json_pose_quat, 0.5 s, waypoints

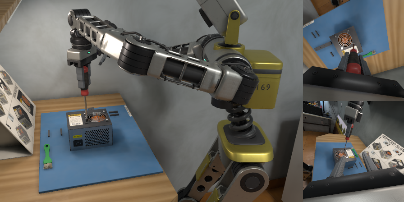R 533 -144 270, 16 93 -33, 88 2 48, 52. L 522 71 245, 0 0 -100, 28 96 0, 29. Base. Camera 268 1058 612, 3 -92 -40, -100 -4 2
{"right": {"position": [0.533, -0.144, 0.270], "rotation": [0.241, -0.463, -0.673, -0.524], "gripper": 0.052}, "left": {"position": [0.522, 0.071, 0.245], "rotation": [0.000, -0.139, -0.990, 0.001], "gripper": 0.029}, "base": [0.000, 0.000, 0.000]}

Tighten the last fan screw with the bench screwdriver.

{"right": {"position": [0.533, -0.144, 0.271], "rotation": [0.241, -0.463, -0.672, -0.525]}, "left": {"position": [0.521, 0.071, 0.252], "rotation": [0.001, 0.159, -0.987, 0.001], "gripper": 0.019}}
